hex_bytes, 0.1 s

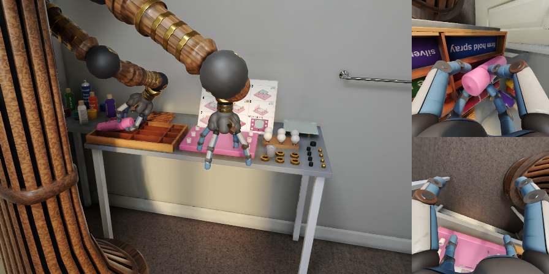R 75 558 1108, 0 100 0, -84 0 55, 195, tips 0 -110 179, 109 0 179, 0 109 179, -109 0 179. L -384 569 1470, -63 77 14, -68 -45 -57, 56, tips 0 37 177, 41 0 179, 0 -40 178, -36 -1 178. Base. Camera 653, 1 40 92, 100 -2 0

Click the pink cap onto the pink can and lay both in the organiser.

800800800800800800000800800800800800800800800800800800800800800800800800800AB580083D7FF83B8018018007CA8007BB804800800800800
